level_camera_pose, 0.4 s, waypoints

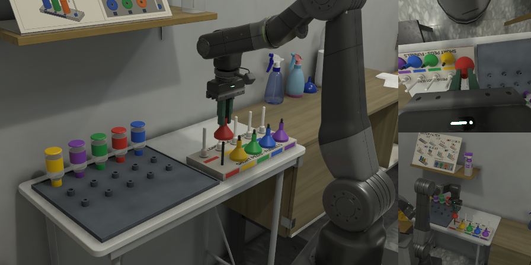R 83 471 1208, 0 100 0, -72 0 -69, 15. Base. Camera 641, 1 39 92, 100 -2 0
R521618552500600500428500431015 B500500500

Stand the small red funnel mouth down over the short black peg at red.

R521629552500600500428500431013
